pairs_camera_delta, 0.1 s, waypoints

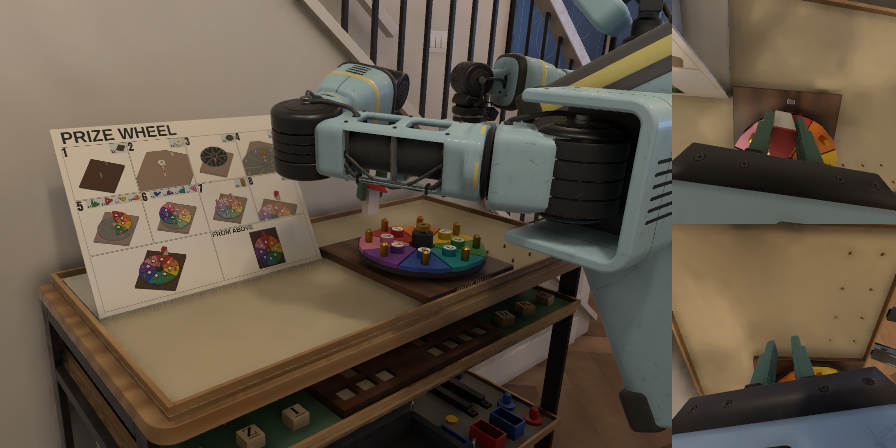R 276 -103 1240, -2 95 30, 82 19 -55, 21. L 67 -64 1117, -10 86 50, 85 -19 49, 29. Base. Camera 408, 2 -95 -30

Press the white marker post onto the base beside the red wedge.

R: position x=+0 y=+0 z=+0 rotation rx=-0.3 ry=+0.0 rz=+0.0 | L: position x=+1 y=+31 z=+35 rotation rx=+1.9 ry=-6.4 rz=-3.0 grip=-11 | base forward=+0 left=+0 turn_left=+0.0
